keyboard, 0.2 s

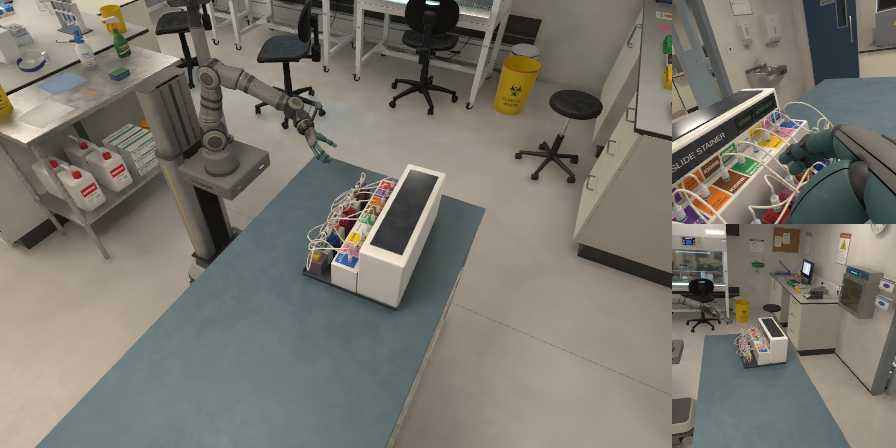R -24 865 1178, 82 55 -20, -23 0 -97, 75, tips 12 -4 105, 20 83 105, 5 83 105. Base. Camera 1977, -1 72 69, 100 1 0

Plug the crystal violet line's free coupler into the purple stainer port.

> a14 r19 w6 i1 j3 x1
